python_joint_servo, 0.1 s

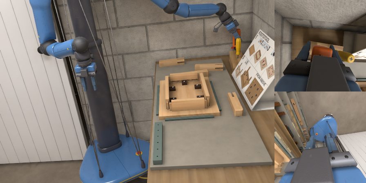R joints -20 -18 124 0 -106 50, 305 -134 167, 0 0 -100, -50 -87 0, 40. L joints 78 39 44 14 -56 -29, 265 860 166, 29 40 -87, 81 -58 0, 64. Torso joints 831. Base. Camera 1602 -407 753, -83 33 -44, 43 89 -13
right.servo_j([-0.348, -0.315, 2.162, -0.001, -1.843, 0.870])
right.gripper.move(0.040)
left.servo_j([1.359, 0.678, 0.767, 0.246, -0.973, -0.501])
left.gripper.move(0.064)
torso.move(0.831)
base.move(0.000, 0.000, 0.000)

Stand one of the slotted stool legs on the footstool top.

left.servo_j([1.358, 0.675, 0.776, 0.245, -0.979, -0.500])
